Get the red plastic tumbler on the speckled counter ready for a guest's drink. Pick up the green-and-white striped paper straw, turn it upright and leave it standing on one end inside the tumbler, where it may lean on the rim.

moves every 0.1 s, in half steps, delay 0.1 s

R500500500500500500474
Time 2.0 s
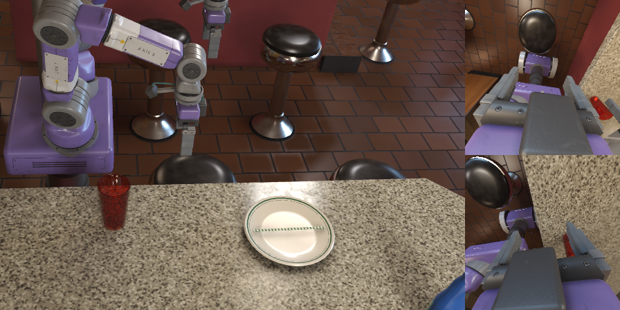C540 R501732532500600500518500402094e428656531 L512714618500600500517500402094e444660650

R512502493
R531504480
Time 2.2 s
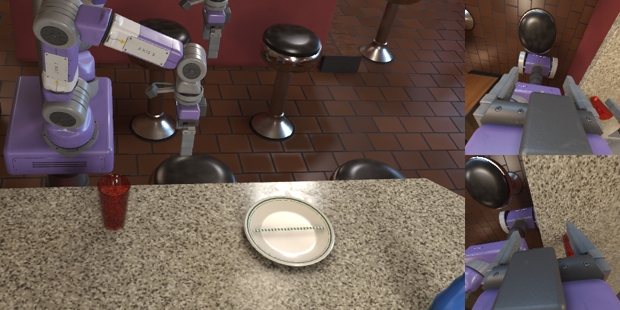C540 R501732532500600500518500402094e428656531 L512714618500600500517500402094e444660650

R553510466500500496500
R572514456501500493464
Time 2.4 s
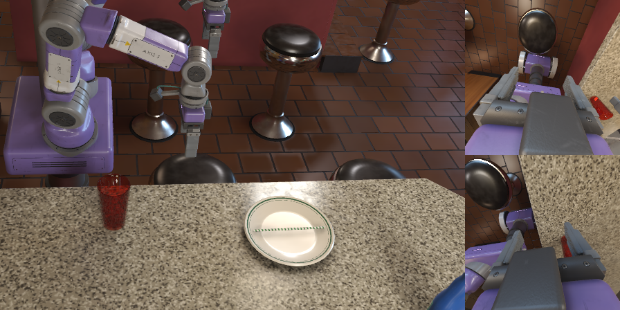C540 R505733529500600500518500402079e431656530 L512714618500600500517500402094e444660650

R583516451502500490500
R584520448502500488500
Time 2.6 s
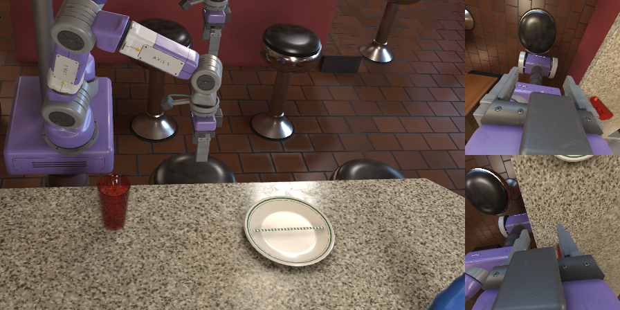C540 R514735524503600501518500402050e437657530 L512714618500600500517500402094e444660650

R583522449502500488500
R583526451502500488500
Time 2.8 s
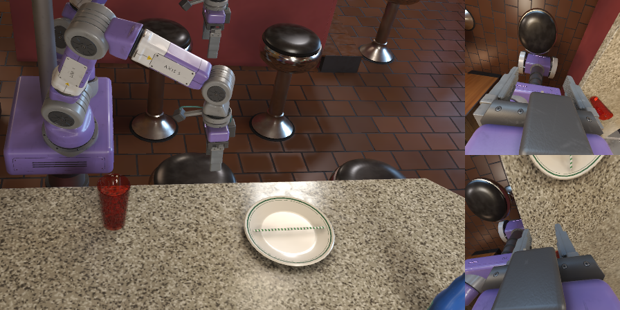C540 R523737518507600502518500402050e445660529 L512714618500600500517500402094e444660650

R584532453502500488500
R581536456502500488500
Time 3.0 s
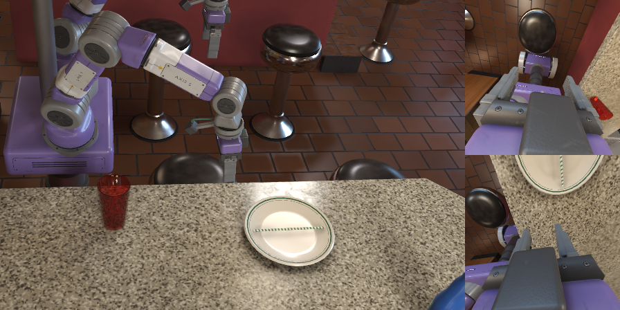C540 R532740513511599502518500402050e453663528 L512714618500600500517500402094e444660650

R579542457502500488500
R577548460501500487500
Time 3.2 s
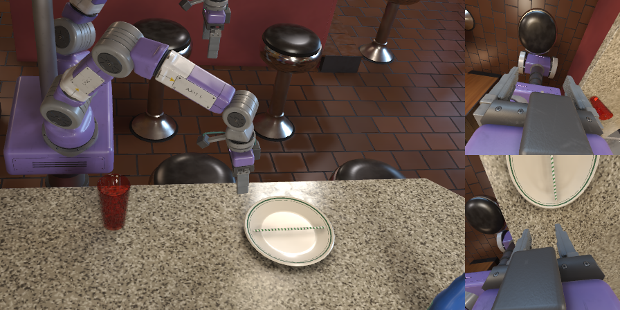C540 R541744508515599503518500402050e460668527 L512714618500600500517500402094e444660650

R573556466501500487500
R565564474503502486500
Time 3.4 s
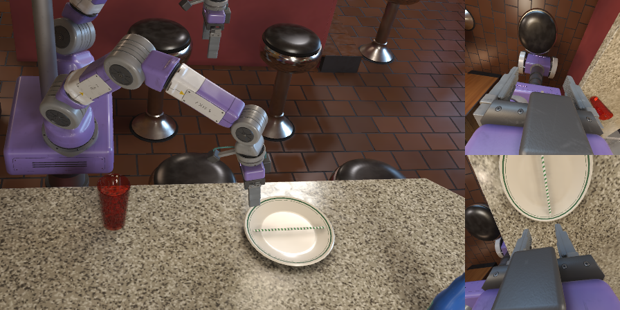C540 R549750503519598503518500402050e467673525 L512714618500600500517500402094e444660650

R551564482
R533554490500500496500
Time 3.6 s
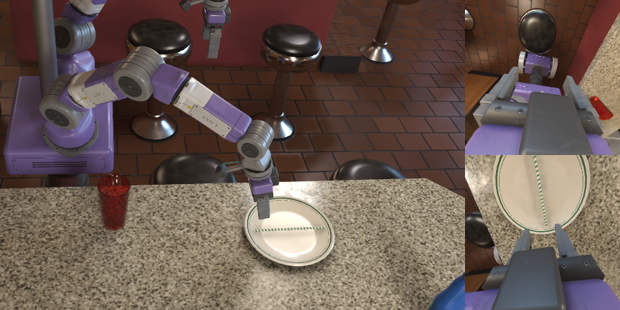C540 R556757500523597504517500401050e473679523 L512714618500600500517500402094e444660650

R519540498500500496500
R510524502
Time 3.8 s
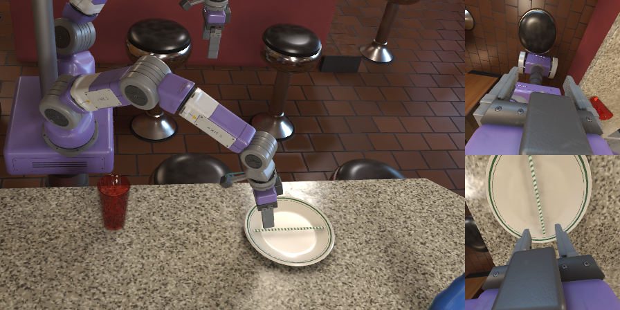C540 R559763500524597504518500402050e476684522 L512714618500600500517500402094e444660650

R504512500
hold
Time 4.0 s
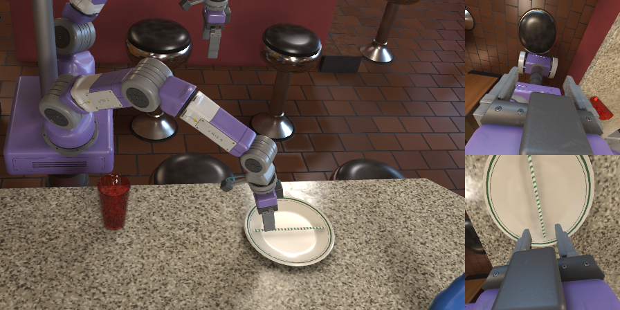C540 R559765500525597505517500402050e477685522 L512714618500600500517500402094e444660650

R500500500
hold
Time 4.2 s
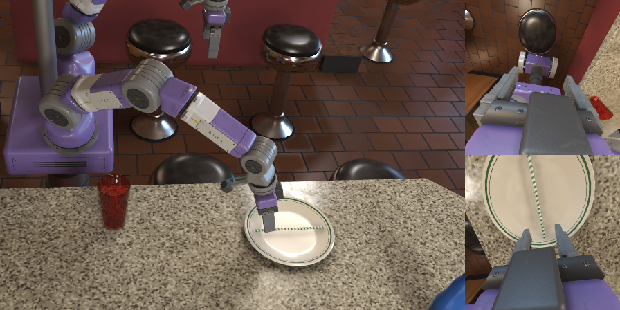C540 R560765500526597505517500401050e478686522 L512714618500600500517500402094e444660650

R500500500500500500484
R503506501
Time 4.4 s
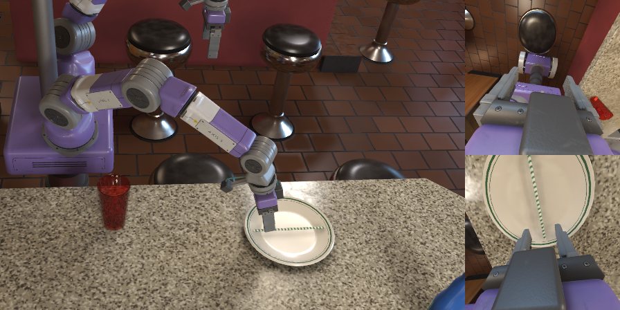C540 R559765500526597504517500401050e477686522 L512714618500600500517500402094e444660650

R506518504
R508528503
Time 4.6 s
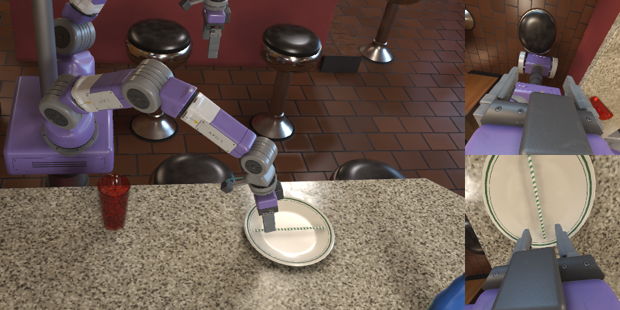C540 R560766500525597505517500401050e478686522 L512714618500600500517500402094e444660650

R510534502500498500500
R510534502500498500491
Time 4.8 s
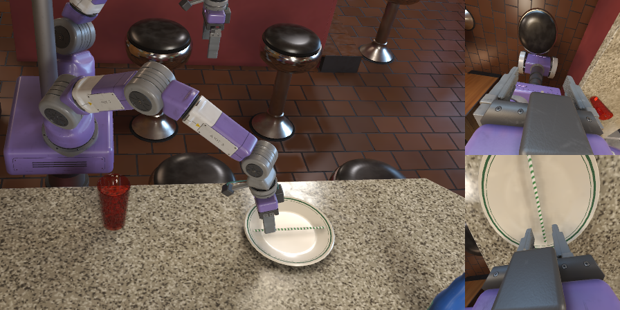C540 R561770500525597505517500402034e479688522 L512714618500600500517500402094e444660650

R507530501
R505522502
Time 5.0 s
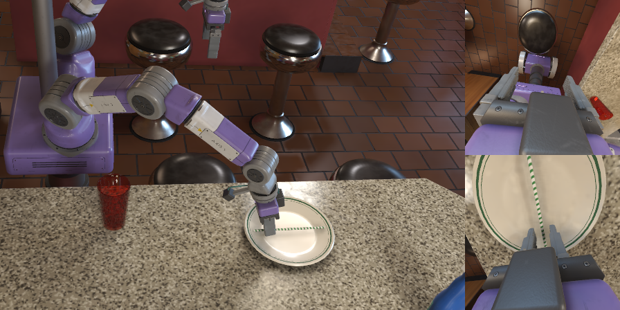C540 R562773500525597505518500402030e481690521 L512714618500600500517500402094e444660650

R503512501
R503506501
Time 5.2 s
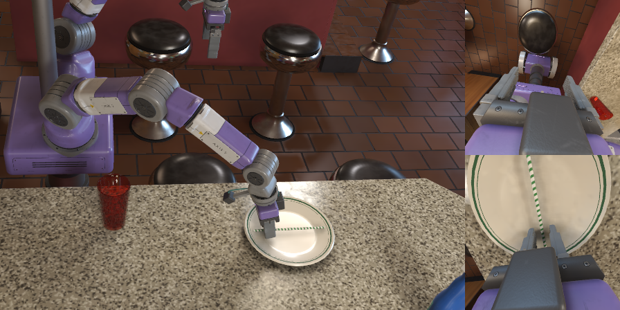C540 R562775501525597505518500402030e481691521 L512714618500600500517500402094e444660650

hold
R500500500
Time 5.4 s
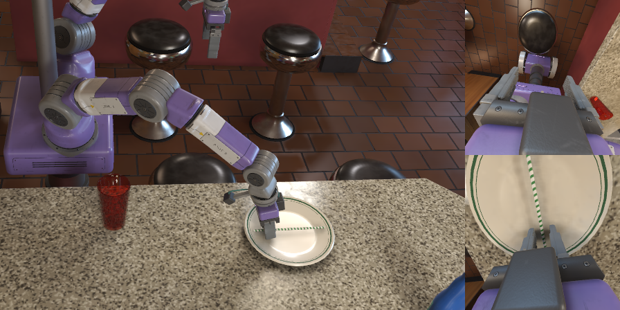C540 R563776501525597505518500402030e482692521 L512714618500600500517500402094e444660650

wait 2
R500500500500500500486
hold
R503500501
hold
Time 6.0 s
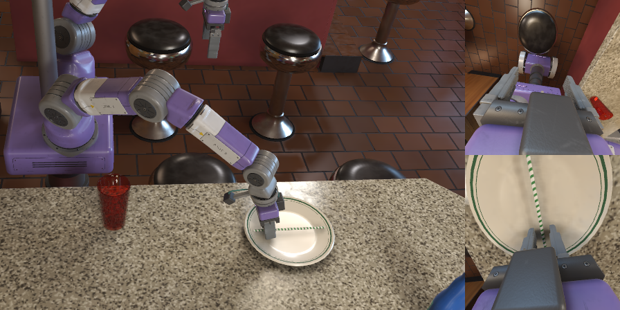C540 R563776501525597505518500402030e482692521 L512714618500600500517500402094e444660650

R503500501
R502498499500500500496
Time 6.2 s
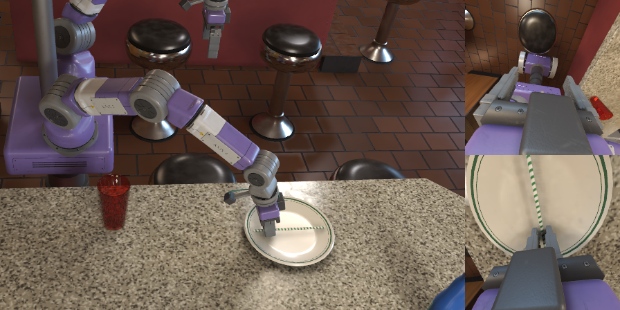C540 R563776501525597505518500402016e482692521 L512714618500600500517500402094e444660650

hold
hold
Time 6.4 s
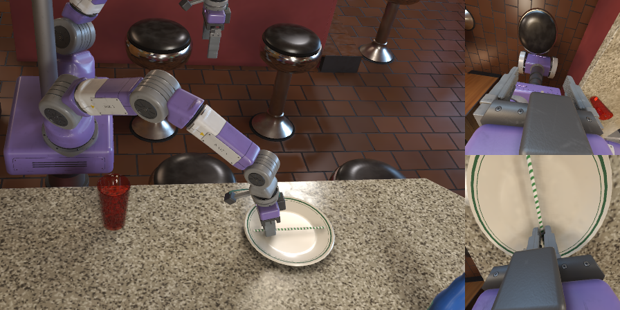C540 R563776501525597505518500402012e482692521 L512714618500600500517500402094e444660650

hold
R500500500500500500496
hold
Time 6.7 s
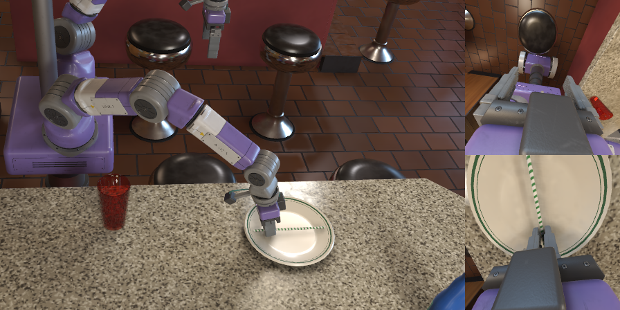C540 R563776501525597505518500402012e482692521 L512714618500600500517500402094e444660650

hold
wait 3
R498500501500500500516
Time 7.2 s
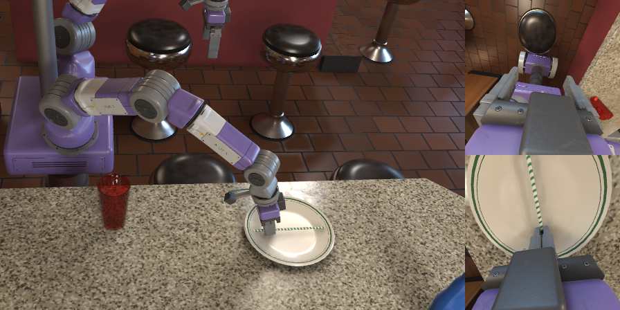C540 R563776501525597505518500402006e482692521 L512714618500600500517500402094e444660650

hold
R497500499
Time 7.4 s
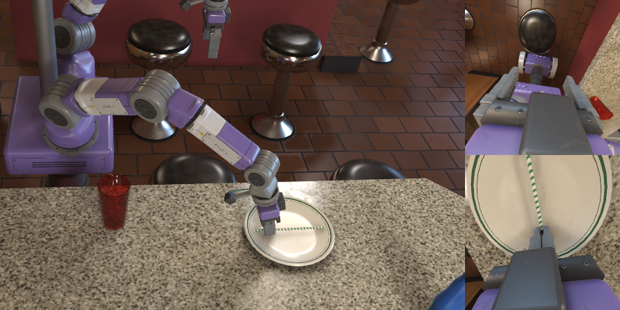C540 R563776501525597505518500402006e482692521 L512714618500600500517500402094e444660650

R497502499500500500506
hold
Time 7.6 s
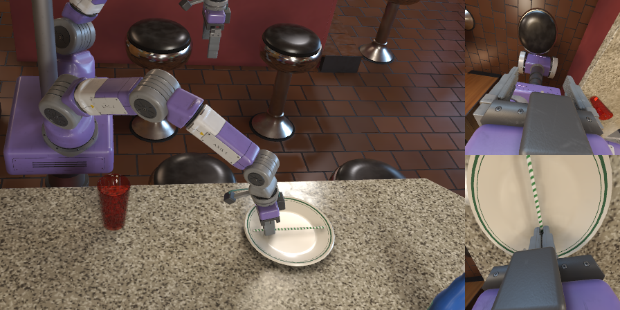C540 R563776501525597505518500402006e482692521 L512714618500600500517500402094e444660650

hold
hold
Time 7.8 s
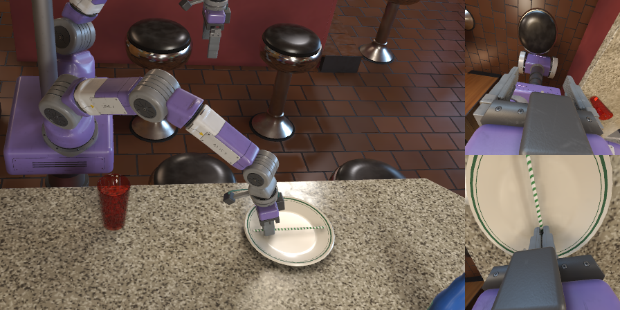C540 R562776501525597505518500402006e482692521 L512714618500600500517500402094e444660650

hold
hold
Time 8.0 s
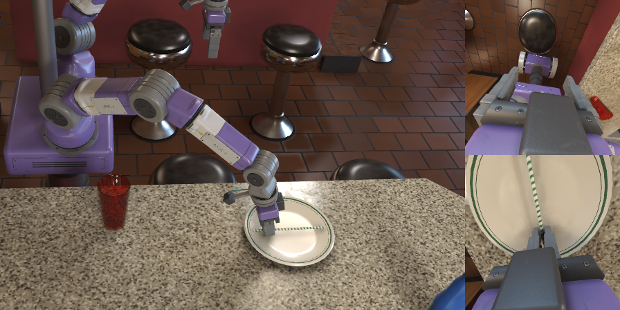C540 R562776501525597505518500402012e482692521 L512714618500600500517500402094e444660650

hold
hold
R500500500500500500495
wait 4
